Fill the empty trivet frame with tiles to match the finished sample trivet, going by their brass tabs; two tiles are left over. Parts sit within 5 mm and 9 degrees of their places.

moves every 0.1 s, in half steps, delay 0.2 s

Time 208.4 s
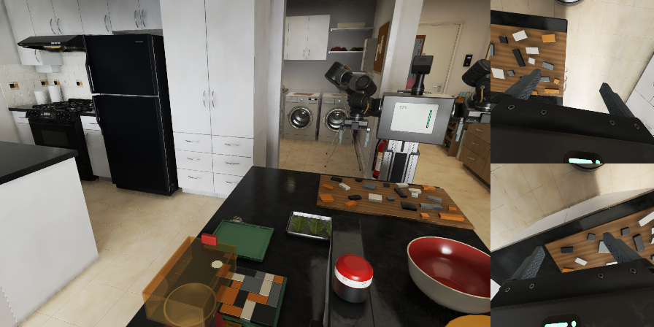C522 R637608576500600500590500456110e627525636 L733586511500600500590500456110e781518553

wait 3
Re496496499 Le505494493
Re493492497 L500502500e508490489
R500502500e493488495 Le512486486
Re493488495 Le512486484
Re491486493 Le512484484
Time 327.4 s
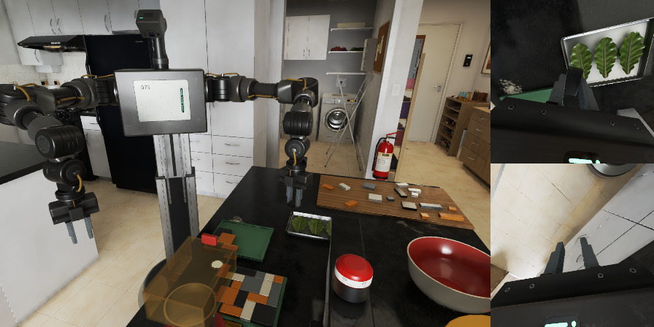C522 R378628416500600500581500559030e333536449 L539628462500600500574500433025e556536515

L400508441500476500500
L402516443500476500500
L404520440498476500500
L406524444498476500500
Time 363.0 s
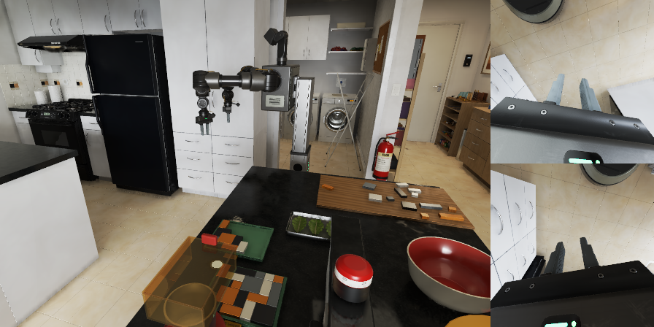C522 R473628805500600500509500400030e514533842 L435628708500600500423500436030e440535653

R498500498 L500500498 B475501474
B479500480
L498502498 B484500485
R495500497 L495502497500498500500 B489500488
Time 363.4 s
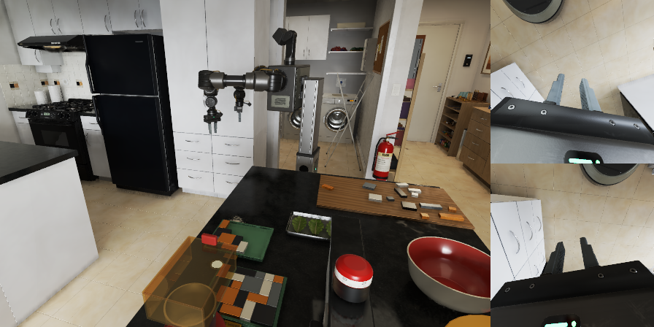C522 R495628810500600500499500400030e540534842 L447628717500600500417500444030e447535662

B493500491
hold
B496500501
B491500509
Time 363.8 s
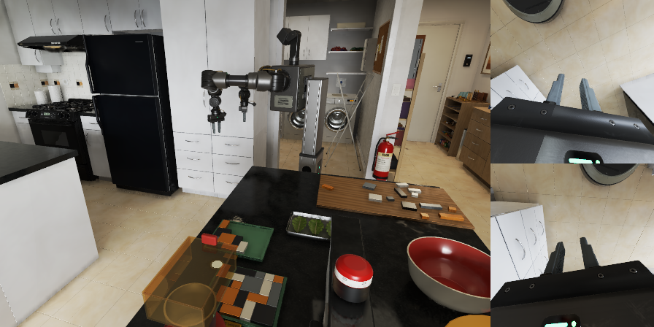C522 R503628810500600500496500400030e549534841 L452628718500600500416500446030e450535663

B483500519
B475499529
L505496493 B468499539
R503496493 L505498491 B462498547
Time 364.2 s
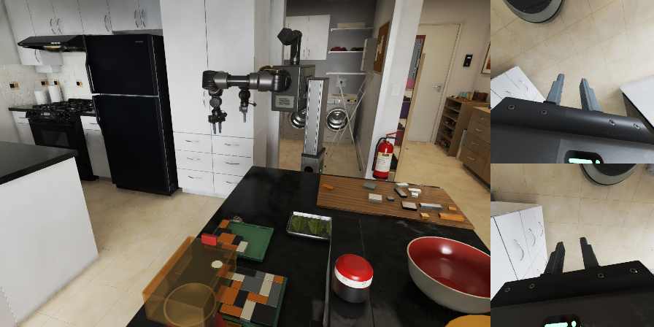C522 R504629808500600500498500400030e550533838 L455629715501600499417500445030e454535659

R499498496 B455497555
B449497561
B444496565
L504496499 B440495570
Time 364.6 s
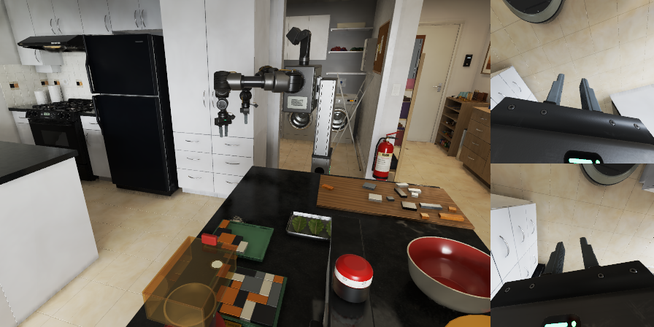C522 R506629788500600500510500400030e547534825 L468629690500600500424500435030e475535635

B436495574
B431494577
L504498499 B429494579
R502500500 B427494581
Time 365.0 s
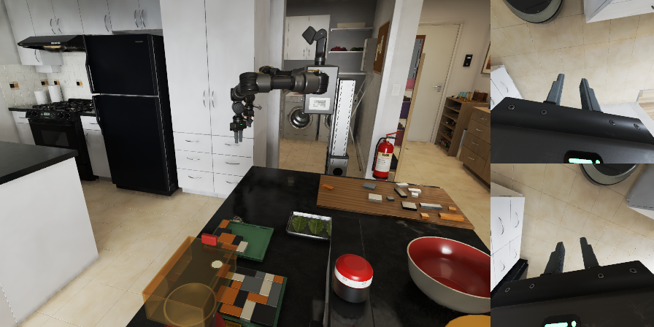C522 R513629759500600500530500404030e546534803 L496629655500600500439500421030e513535603

B426494580
B425494582
B425493582
B426494582
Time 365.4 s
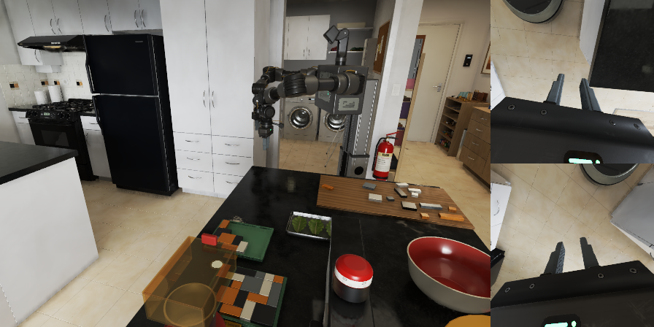C522 R529628727500600500551500414030e551534777 L537629622500600500459500409030e566535575

B428494578
B430494575
B433495573
B438495567
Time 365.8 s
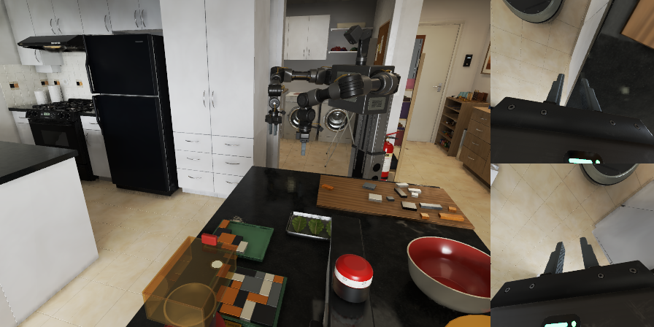C522 R557628696500600500573500431030e566534748 L593629598500600500485500401030e641535560

B442496563
B446496558
R496500503 L496500503 B452497551
B459497545
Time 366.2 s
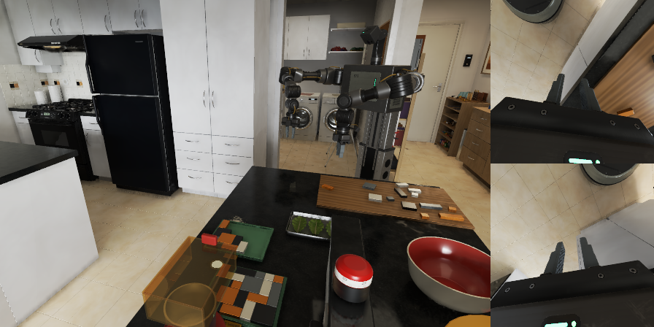C522 R583628679500600500585500447030e580534733 L638629590500600500505500400030e690535562

B465498537
B472498528
R496504501 L494502499 B479498520
B487499512
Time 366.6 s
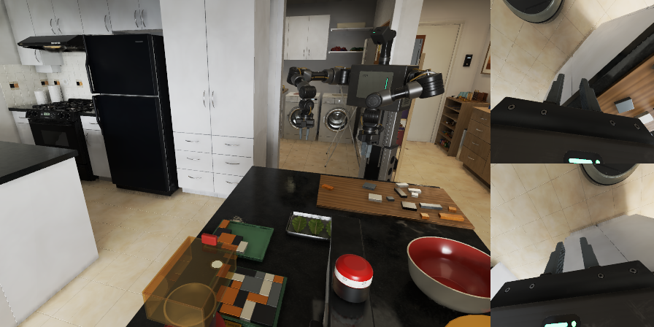C522 R601628671500600500591500459030e590533724 L667628590500600500518500402030e720535568

R496502503 L494502501 B494499505
B503499506
B514499516
R497502496 L497502496 B526500532
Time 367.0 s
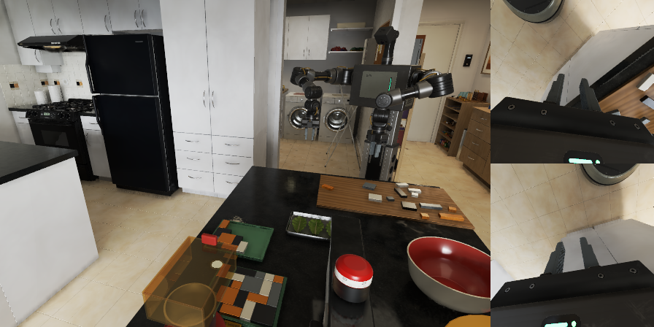C522 R606628671500600500592500462030e592534724 L674628592500600500521500402030e724535570

R496504490 L499504492 B536501550
L502506488 B545502561
R502502489 B553503569
B559504575
